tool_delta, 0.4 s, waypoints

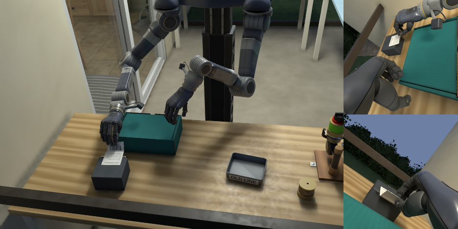R -315 926 1062, -7 70 -71, -7 -72 -69, 0, tips 15 43 122, 21 53 125, 4 54 125, -12 48 120, -28 52 109. L -52 871 1138, 0 100 0, 88 0 48, 45, tips 15 -17 124, 21 -77 125, 4 -77 125, -12 -78 122, -27 -80 109. Camera 1030, -5 60 80, 100 9 0

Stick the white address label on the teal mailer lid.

R500518449487500500500t502511496i499492497m500496498r500500500l500499500 L499499500500500500501t500500500i500499500m500499500r500500500l500499500
